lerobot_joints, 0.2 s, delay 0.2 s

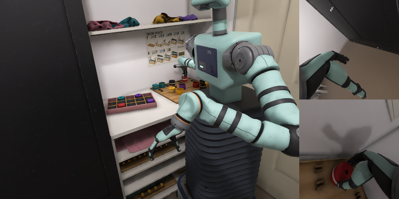R joints -29 37 74 62 37 -79 75, -142 -804 56, 0 0 -100, -62 -78 0, 51, tips 12 7 105, 18 71 105, 3 70 105. L joints 10 55 -7 130 68 -98 69, 416 309 163, 0 0 -100, -100 0 0, 81, tips 13 10 103, 18 -89 104, 3 -90 105. Torso joints 269. Base. Camera 554 799 590, -18 -90 -40, -97 24 -9
{"right_j1.pos": -29.2, "right_j2.pos": 36.9, "right_j3.pos": 73.5, "right_j4.pos": 62.4, "right_j5.pos": 36.8, "right_j6.pos": -79.4, "right_j7.pos": 75.0, "right_grip.pos": 63, "right_thumb_x.pos": 12.2, "right_thumb_y.pos": 7.1, "right_thumb_z.pos": 104.7, "right_index_x.pos": 18.2, "right_index_y.pos": 70.7, "right_index_z.pos": 105.3, "right_middle_x.pos": 3.5, "right_middle_y.pos": 70.4, "right_middle_z.pos": 105.0, "left_j1.pos": 10.3, "left_j2.pos": 55.2, "left_j3.pos": -6.8, "left_j4.pos": 129.9, "left_j5.pos": 67.6, "left_j6.pos": -98.0, "left_j7.pos": 68.5, "left_grip.pos": 100, "left_thumb_x.pos": 12.7, "left_thumb_y.pos": 10.3, "left_thumb_z.pos": 103.3, "left_index_x.pos": 17.8, "left_index_y.pos": -89.0, "left_index_z.pos": 104.3, "left_middle_x.pos": 3.5, "left_middle_y.pos": -89.5, "left_middle_z.pos": 105.2, "t1.pos": 269.1, "forward.pos": 0.0, "left.pos": 0.0, "turn_left.pos": 0.0}

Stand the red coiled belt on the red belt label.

{"right_j1.pos": -31.0, "right_j2.pos": 34.2, "right_j3.pos": 77.2, "right_j4.pos": 78.4, "right_j5.pos": 44.1, "right_j6.pos": -93.2, "right_j7.pos": 75.7, "right_grip.pos": 45, "right_thumb_x.pos": 14.1, "right_thumb_y.pos": 31.9, "right_thumb_z.pos": 100.8, "right_index_x.pos": 16.9, "right_index_y.pos": 53.8, "right_index_z.pos": 103.3, "right_middle_x.pos": 3.5, "right_middle_y.pos": 60.7, "right_middle_z.pos": 103.3, "left_j1.pos": 10.3, "left_j2.pos": 55.2, "left_j3.pos": -6.8, "left_j4.pos": 129.9, "left_j5.pos": 67.6, "left_j6.pos": -97.9, "left_j7.pos": 68.4, "left_grip.pos": 100, "left_thumb_x.pos": 12.7, "left_thumb_y.pos": 10.3, "left_thumb_z.pos": 103.3, "left_index_x.pos": 17.8, "left_index_y.pos": -89.0, "left_index_z.pos": 104.3, "left_middle_x.pos": 3.5, "left_middle_y.pos": -89.5, "left_middle_z.pos": 105.2, "t1.pos": 269.2, "forward.pos": 0.1, "left.pos": -0.2, "turn_left.pos": 0.0}
